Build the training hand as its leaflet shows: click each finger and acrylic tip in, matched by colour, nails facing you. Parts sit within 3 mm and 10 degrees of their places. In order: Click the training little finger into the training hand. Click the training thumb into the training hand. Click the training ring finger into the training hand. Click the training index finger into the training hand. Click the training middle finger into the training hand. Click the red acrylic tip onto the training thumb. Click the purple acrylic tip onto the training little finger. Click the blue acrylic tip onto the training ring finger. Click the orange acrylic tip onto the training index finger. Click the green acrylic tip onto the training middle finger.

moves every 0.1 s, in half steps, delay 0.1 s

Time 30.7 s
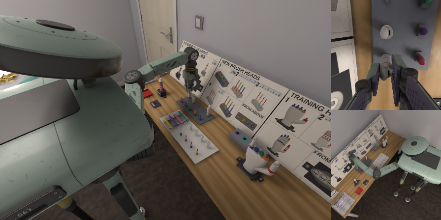C542 R531655477500600500414500450016e454608431

R506406477500500500492
R513412454500502500492
R521436428
R526456408
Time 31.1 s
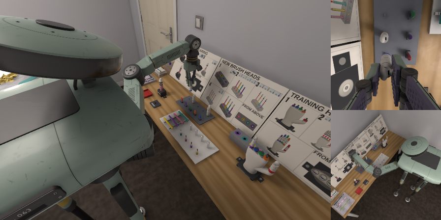C542 R533637471500600501413500450016e456599429

R527474397
R528484395497498500500
R532486391
R532486391
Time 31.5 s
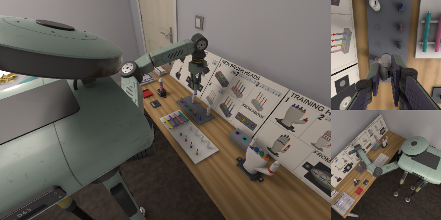C542 R538632450500600501414500450015e454594427

R531486389
R532488391
R531488392
R532488391
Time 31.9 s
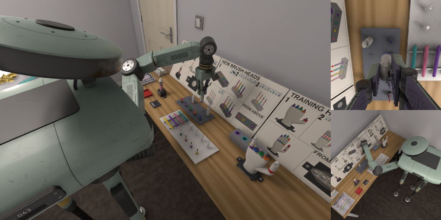C542 R545629428500600501414500450015e456590426

R532486391
R532486391
R532486391
R531486389e556486496
